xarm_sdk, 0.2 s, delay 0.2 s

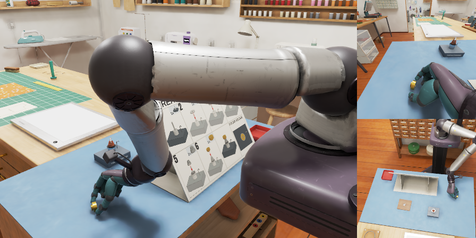R 541 196 19, 20 55 -81, 94 -34 0, 23, tips 16 20 124, 15 73 125, 6 44 74, -10 41 66, -21 39 59. Base. Camera -49 541 546, 60 -70 -39, -76 -65 -1
arm.set_servo_cartesian([541.0, 196.2, 19.0, 179.9, -35.7, 70.0])
arm.set_gripper_position(205)
arm.move_thumb(15.6, 20.4, 123.9)
arm.move_index(15.4, 73.3, 125.3)
arm.move_middle(6.1, 43.6, 74.0)
arm.move_ring(-9.6, 40.6, 65.5)
arm.move_little(-21.3, 38.6, 59.1)
base.move(0.0, 0.0, 0.0)

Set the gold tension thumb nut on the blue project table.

arm.set_servo_cartesian([542.2, 197.3, 19.3, 180.0, -36.2, 68.9])
arm.set_gripper_position(154)
arm.move_thumb(15.6, 24.4, 123.9)
arm.move_index(15.4, 68.3, 125.3)
arm.move_middle(5.8, 43.1, 73.4)
arm.move_ring(-9.7, 40.6, 65.6)
arm.move_little(-20.8, 38.7, 58.7)
base.move(-0.1, 0.1, 0.0)
